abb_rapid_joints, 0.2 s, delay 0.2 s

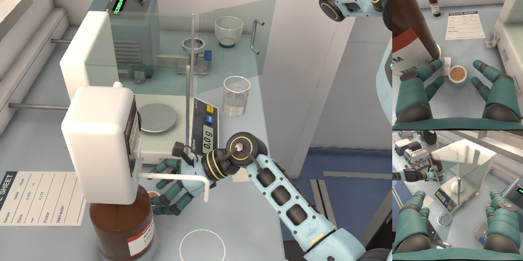R joints 2 58 41 118 -76 91 -115, 440 -343 1231, 55 62 -56, 74 -67 0, 112, tips 19 -66 131, 19 66 131, -19 66 131, -19 -66 131. L joints 26 16 -53 98 -19 -72 149, 585 70 927, 83 8 -56, 5 -100 -7, 53, tips 19 35 131, 19 -34 131, -19 -34 131, -19 35 131. Torso joints 771. Camera 496 521 1555, 1 -72 -70, -100 -4 2
T_ROB_R: MoveAbsJ [2.5,57.5,41.0,118.0,-75.6,90.9,-115.0], vmax, fine, tool0;
T_ROB_R: g_MoveTo 111.7;
T_ROB_R: Set_thumb [18.6,-65.8,131.2];
T_ROB_R: Set_index [18.6,65.7,131.2];
T_ROB_R: Set_middle [-18.6,65.7,131.2];
T_ROB_R: Set_ring [-18.6,-65.7,131.2];
T_ROB_L: MoveAbsJ [25.7,16.4,-53.4,98.1,-19.4,-71.7,149.1], vmax, fine, tool0;
T_ROB_L: g_MoveTo 53.3;
T_ROB_L: Set_thumb [18.6,35.1,131.0];
T_ROB_L: Set_index [18.6,-34.4,130.8];
T_ROB_L: Set_middle [-18.6,-34.4,130.8];
T_ROB_L: Set_ring [-18.6,34.5,130.8];
Set_torso [770.8];

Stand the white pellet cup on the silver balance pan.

T_ROB_L: MoveAbsJ [26.2,15.0,-53.3,93.4,-20.2,-68.6,150.3], vmax, fine, tool0;
T_ROB_L: g_MoveTo 37.4;
T_ROB_L: Set_thumb [18.6,27.4,130.6];
T_ROB_L: Set_index [18.6,-25.6,130.4];
T_ROB_L: Set_middle [-18.6,-25.6,130.4];
T_ROB_L: Set_ring [-18.6,25.6,130.4];
